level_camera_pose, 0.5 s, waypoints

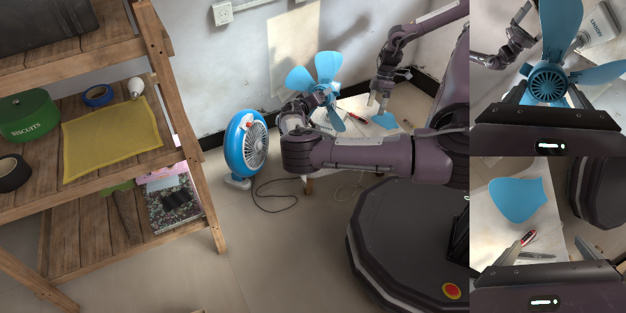R 475 883 1065, -22 91 -34, 2 -34 -94, 110. L 226 745 997, 59 27 76, -66 70 27, 85. Base. Camera 1285, -9 71 69, 99 13 0
R619721516478591466502466406110 L556686499559527576434570527085 B500500500

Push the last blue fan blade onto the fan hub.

R628728527493599488422487438110 L557686499559527576425551541076 B501500500
